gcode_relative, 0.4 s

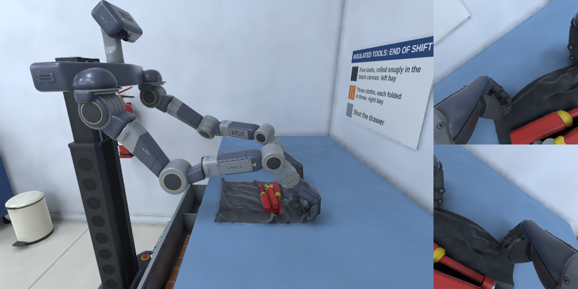R 701 -187 835, -1 12 -99, 100 0 -1, 0, tips 15 40 125, 21 54 126, 4 53 124, -13 53 122, -28 53 110. L 703 6 835, -1 -12 -99, -100 0 1, 0, tips 15 -39 125, 21 -53 126, 4 -55 125, -12 -56 122, -28 -57 109. Base. Camera 504 -864 1282, -11 95 -30, 99 11 -4

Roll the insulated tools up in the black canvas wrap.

T1 G91 G1 X-1.1 Y-0.3 Z0.5
T1 M100 (thumb) 0.3 6.9 -1.5
T1 M100 (index) 0.0 -4.6 -0.9
T1 M100 (middle) 0.0 -2.7 -0.4
T1 M100 (ring) 0.0 -3.2 0.1
T1 M100 (little) -0.1 -1.4 0.1
T2 G91 G1 X-3.3 Y0.4 Z0.6
T2 M100 (thumb) -0.1 0.3 0.5
T2 M100 (index) 0.0 1.9 -0.1
T2 M100 (middle) 0.0 5.6 -0.1
T2 M100 (ring) 0.0 5.8 0.1
T2 M100 (little) -0.2 6.7 0.1
